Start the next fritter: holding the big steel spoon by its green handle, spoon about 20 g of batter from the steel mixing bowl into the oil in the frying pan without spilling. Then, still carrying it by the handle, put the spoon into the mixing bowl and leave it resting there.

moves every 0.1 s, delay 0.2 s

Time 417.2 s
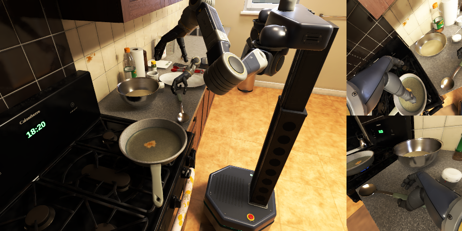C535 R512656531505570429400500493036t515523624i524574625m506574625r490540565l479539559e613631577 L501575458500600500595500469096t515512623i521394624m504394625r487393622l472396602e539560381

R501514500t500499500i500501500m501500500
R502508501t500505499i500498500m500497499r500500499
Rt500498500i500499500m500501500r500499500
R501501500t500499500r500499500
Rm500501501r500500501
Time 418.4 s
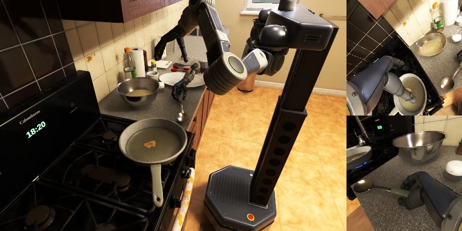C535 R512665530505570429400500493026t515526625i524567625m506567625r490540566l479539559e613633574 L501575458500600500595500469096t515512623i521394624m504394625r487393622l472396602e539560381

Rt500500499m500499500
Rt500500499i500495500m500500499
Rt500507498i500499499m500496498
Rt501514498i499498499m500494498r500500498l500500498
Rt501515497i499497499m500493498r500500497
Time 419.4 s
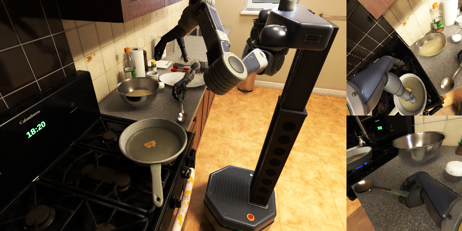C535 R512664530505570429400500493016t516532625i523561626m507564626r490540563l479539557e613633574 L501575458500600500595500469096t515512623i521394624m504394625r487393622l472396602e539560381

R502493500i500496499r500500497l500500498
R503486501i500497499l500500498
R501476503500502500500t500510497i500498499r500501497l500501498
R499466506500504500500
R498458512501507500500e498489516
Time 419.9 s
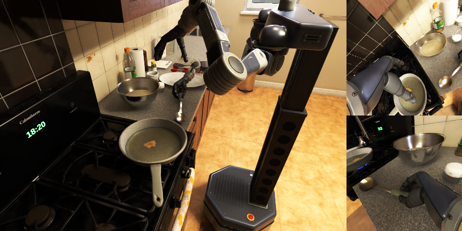C535 R512661530505570429400500493011t516534624i523558624m506562625r490540559l479540553e614632575 L501575458500600500595500469096t515512623i521394624m504394625r487393622l472396602e539560381

R496453516501509500500t499510497i500499500m500491497r499501499l500501499e497486520
R495452518502511499500t499511497i500498500m500491496e494484520
R494452519504513499500r499501499e491481520
R493452519505514499500m500490496r500502499
R491454518506515498500t499511496
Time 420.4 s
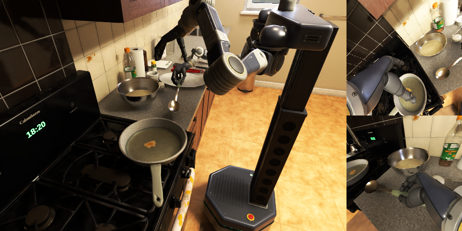C535 R510639537495572430400501508009t516535624i523556624m506562626r490542557l478541551e612626583 L501575458500600500595500469096t515512623i521394624m504394625r487393622l472396602e539560381

R490461516507516497500
R489469514508516496500
R488475512509515495500
R486480510509515495500e471470510
R484483508508515495500e469469505
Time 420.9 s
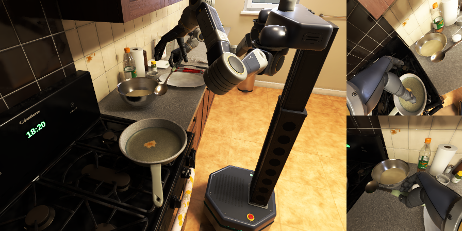C535 R503616547480581444407502536009t516535624i523556624m506562625r490543556l478541551e602613593 L501575458500600500595500469096t515512623i521394624m504394625r487393622l472396602e539560381

R483484507508515495500e467469500
R482484506508515494500
R481486505507515493500
R480492504506515494500
R480499503506513494500t498510497i499498499
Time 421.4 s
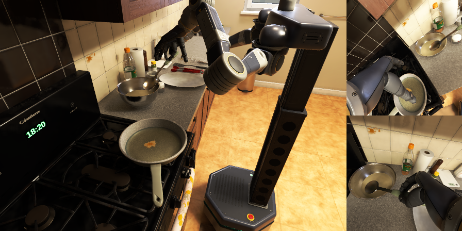C535 R495608552476590463420503560009t516535624i523556624m506562626r490543556l478541551e585596594 L501575458500600500595500469096t515512623i521394624m504394625r487393622l472396602e539560381

R485506501505509495500
R490509501504506496500
R495509501502504498500
R499507500
R501504500501500500500
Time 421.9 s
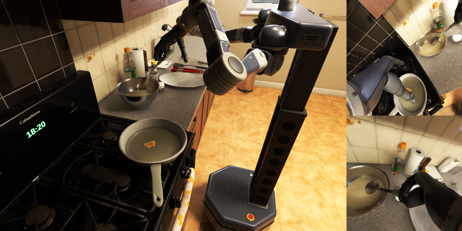C535 R484608554480596479437504577009t516534624i523555623m506562626r490543556l478541551e571587587 L501575458500600500595500469096t515512623i521394624m504394625r487393622l472396602e539560381

hold
hold
R504496501499500501500
R506493502497501503500
R510490504495501505500e510502509
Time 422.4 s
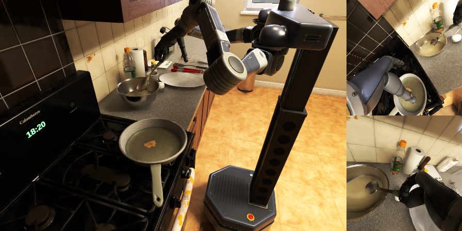C535 R483610554481596480438503578009t516534624i522555623m506562626r490543556l478541551e570588586 L501575458500600500595500469096t515512623i521394624m504394625r487393622l472396602e539560381

R514488504493500506500
R519489501491498507500
R522493497489495508500
R524500493488493508500
R525507490488491507500
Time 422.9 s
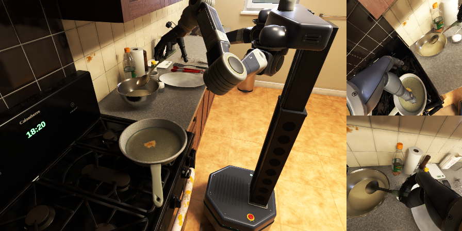C535 R488605555472591470437506577009t516534624i522555623m506562625r490543556l478541551e577592591 L501575458500600500595500469096t515512623i521394624m504394625r487393622l472396602e539560381

R524515489487490507500t497511497i500499500e536534501
R521520487486489506500
R519524486486488506500
R517528485486488505500t498512496m500489495
R515536484487489504500
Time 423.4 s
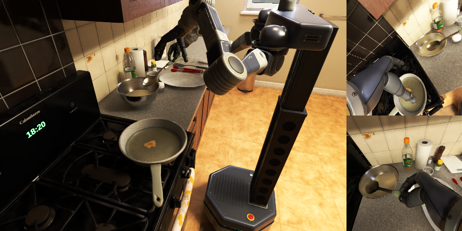C535 R501610549468577444424515563009t515534624i523555623m506562626r490543556l478541551e596610593 L501575458500600500595500469096t515512623i521394624m504394625r487393622l472396602e539560381

R513543482488489503500t503510497i500499500m500496499e531533473
R510548482489490502500t503506498e526527473
R507549485491491501500t502496503i501501502m500501503r500497510l501498509e520522474
R504531492t500496503i501500502m500499503e510512484
R502510498t500497503i501499502m500498502e503503496 L501499500
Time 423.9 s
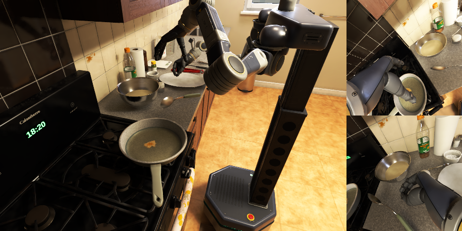C535 R508631539478558422411522541000t515544621i523554624m506554623r490543556l478541551e614629580 L501575458500600500595500469096t515512623i521394624m504394625r487393622l472396602e539560381

Rt500502501i500496500m500496500l500500502
R502499500500500500500t501504499i500497499m500498499
Rt501510497i499494498m500495498r500500498l500500498
Rt502515494i498493497m500493496r500500497l500500497
Rt501508497i499496499m500496498l501500497
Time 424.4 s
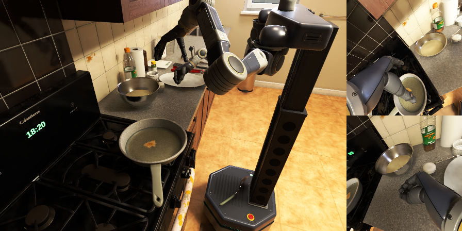C535 R509639536481555418410523536000t515542625i524552625m506552625r490540566l479539560e617632576 L501575458500600500595500469096t515512623i521394624m504394625r487393622l472396602e539560381

Rt500503499i500499499m500498499r500500497l501500497
Rr500500497
hold
Rt500503499i499498500r500501499l500501499
Rt500499500i500504501m499500500
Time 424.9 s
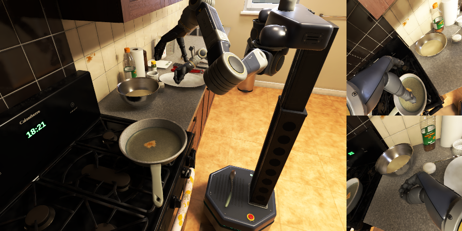C535 R509639536481555418410523536000t515543624i524552625m507551625r490540561l479539556e617632576 L501575458500600500595500469096t515512623i521394624m504394625r487393622l472396602e539560381

R501500500t499484503i502514503m500510502r500497507l501500502
Rt499468503i501537503m500531504r499499533l503495519
Rt500455501i499541501m499543503r495534559l499510545
Rt501464498i496535497m498540499r497567552l494546550
Rt501474496i496521495r498566528l490567529
Rt500486497m499512498l492552506
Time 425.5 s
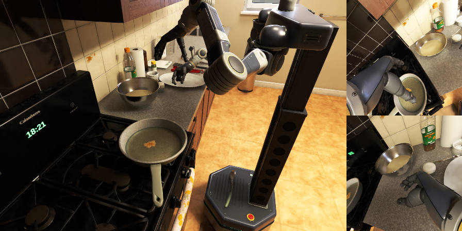C535 R509639536481555418410523536051t514515627i525584629m506578629r490539594l481535575e617632576 L501575458500600500595500469096t515512623i521394624m504394625r487393622l472396602e539560381

Rt500492498i499507498m499508498r501513498l498527493
Rr500504499l500509496
hold
Rt500504501i500497500m500496499r500496500l500496502
R504499497501498503500t500511501i500488501m500488500r500488500l500492504
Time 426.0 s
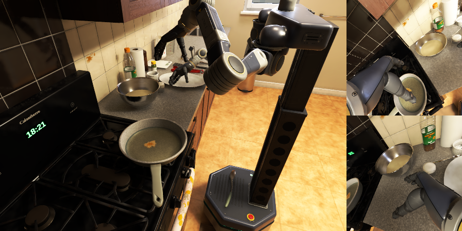C535 R509639536481555418410523536096t515488623i521604625m504606626r488606622l472602603e617632576 L501575458500600500595500469096t515512623i521394624m504394625r487393622l472396602e539560381

R507499493502495507500t500512501m500488500r500488500
R512500487503493511500t500513500i500492499m500487500r500488500l501494503
R516500482503491514500t500512500i500492499m500488500r500488500l501493503
R520499477503490515500t500513500i500490500m500488500r500488500l501488502
R523500474504490515500t500512500i500488500m500488500r500488500e521513467
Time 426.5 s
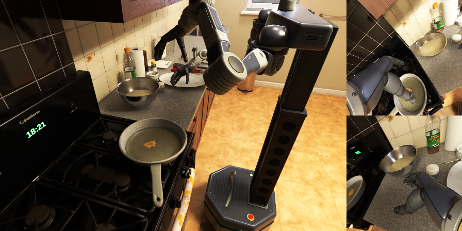C535 R512639533481555419406513530077t515500624i521592626m504594625r487594622l472596607e621635572 L501575458500600500595500469096t515512623i521394624m504394625r487393622l472396602e539560381

R525500472504490514500t500505500i500495500m500495500r500495500l500495500e520511463
R524499472503490514500t500503500i500495500m500495500r500496500l499496500e521504477
R524498470503490514500t499500500i500499500m500499500e526492510
R527500468504490514500t500505500i500496500m500498500e527482536
R529502467505489514500t500499500i500499500m500500501e521479540
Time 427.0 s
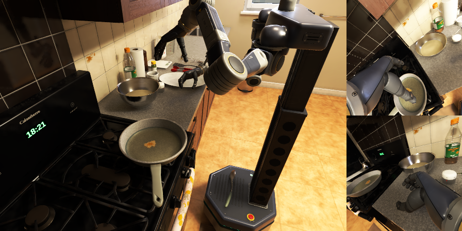C535 R523639521481555419402487514051t515514624i521581625m504580625r488580622l473584609e633641555 L501574458500600500595500469096t515512623i521394624m504394625r487393622l472396602e539560381

R529502468506489514500t501505500i500496500m500498500e513480535
R527503468507489513500t500499500i500500499m500499500e505483529
R526505468508488513500i500501500e499486524
R525508468508488513500t500499500i500501500m500501500e494488520
R524511470509489512500e492492514
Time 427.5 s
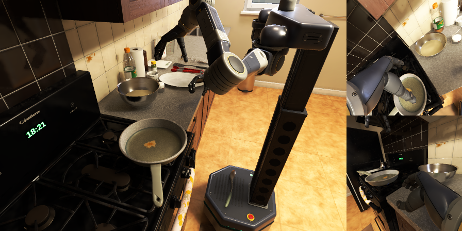C535 R537640503482557420409460493045t515517624i521577626m504578626r488578622l472581609e643631574 L501575458500600500595500469096t515512623i521394624m504394625r487393622l472396602e539560381

R523514473510488511500e491496510
R523515475510488510500e489498508
R522517478510488510500e491500503
R520518481510487510500e493503499
R519518484510487510500e492504498
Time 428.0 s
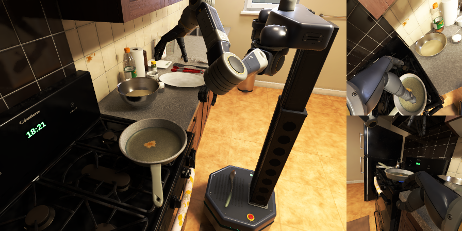C535 R552647486485568428426444463047t515516624i521577625m504578625r488578622l472581609e638626581 L501575458500600500595500469096t515512623i521394624m504394625r487393622l472396602e539560381

R517519487510487509500e492503499
R516520491510486508500e491502499
R516520494509486508500e491501500
R516520495509486508500e490501502
R518519495510486508500e489501502
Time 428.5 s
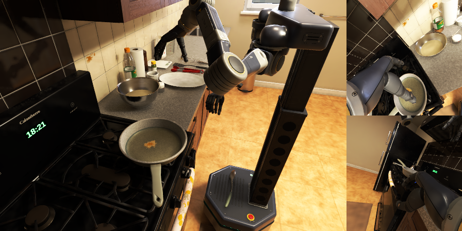C535 R562658478488578439450442436047t515516624i521577625m504578625r488578622l472581609e634628581 L501574458500600500595500469096t515512623i521394624m504394625r487393622l472396602e539560381

R518519496510486507500e488500502
R519520496509485507500
R519520495509485507500
R519520495509485506500
R519520495509485505500
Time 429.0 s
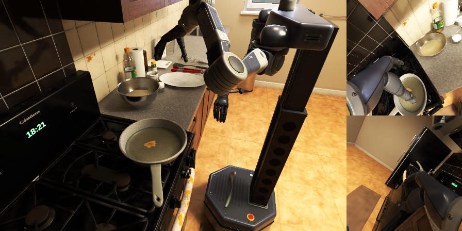C535 R571670476491586450479450416047t515516624i521577625m504578625r488578622l472581609e628628582 L501574458500600500595500469096t515512623i521394624m504394625r487393622l472396602e539560381

R519520495509485505500
R518519495509484505500
R519520495509484504500
R519520495509484504500
R519520496509484504500
